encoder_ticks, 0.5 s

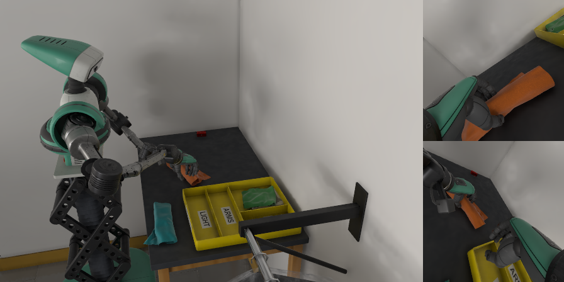R joints 64 74 -81 126 65 -38 13, 411 -156 131, 6 8 -100, 71 70 10, 26, tips 15 26 124, 21 68 125, 4 67 125, -13 68 122, -28 69 109. L joints 27 27 -71 111 -28 -92 88, 429 65 35, 37 13 -92, -87 -29 -40, 44, tips 15 -14 125, 21 -73 126, 4 -73 126, -13 -71 122, -27 -67 109. Torso joints 345. Base. Camera 246 -1619 1069, 17 87 -47, 98 -20 -3
2776,2888,1127,3480,2785,1616,2195,26,15,26,124,21,68,125,4,67,125,-13,68,122,-28,69,109,2355,2361,1236,3309,1727,1004,3049,44,15,-14,125,21,-73,126,4,-73,126,-13,-71,122,-27,-67,109,345,0,0,2048

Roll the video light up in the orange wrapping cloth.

2776,2887,1127,3479,2786,1616,2194,26,15,25,125,21,68,125,4,67,126,-13,68,122,-28,69,109,2354,2360,1235,3305,1729,1006,3051,28,15,-26,124,21,-67,125,4,-70,125,-12,-69,121,-27,-68,109,345,0,0,2048
